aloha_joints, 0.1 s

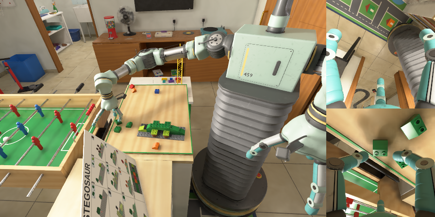R joints 44 70 -45 65 -135 102 99, 411 -634 59, 0 0 -100, 78 62 0, 105, tips 0 -34 147, 30 17 147, -98 57 126. L joints 111 26 -98 81 -110 117 -74, 529 137 340, 0 0 -100, 0 -100 0, 142, tips 0 82 147, 71 -41 147, -71 -41 147. Torso joints 370. Base. Camera 862 31 708, -64 -45 -62, -54 84 -5
[1.946, 0.448, -1.705, 1.413, -1.921, 2.040, -1.297, 1.00, 0.000, 0.082, 0.147, 0.071, -0.041, 0.147, -0.071, -0.041, 0.147, 0.763, 1.222, -0.788, 1.131, -2.360, 1.783, 1.733, 0.74, 0.000, -0.034, 0.147, 0.030, 0.017, 0.147, -0.098, 0.057, 0.126, 0.370, 0.000, 0.000, 0.000]

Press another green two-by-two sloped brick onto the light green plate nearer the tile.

[1.945, 0.447, -1.705, 1.412, -1.921, 2.040, -1.297, 1.00, 0.000, 0.082, 0.147, 0.071, -0.041, 0.147, -0.071, -0.041, 0.147, 0.728, 1.204, -0.780, 1.108, -2.345, 1.736, 1.743, 0.74, 0.000, -0.033, 0.146, 0.030, 0.017, 0.147, -0.097, 0.057, 0.127, 0.370, 0.000, 0.000, 0.000]
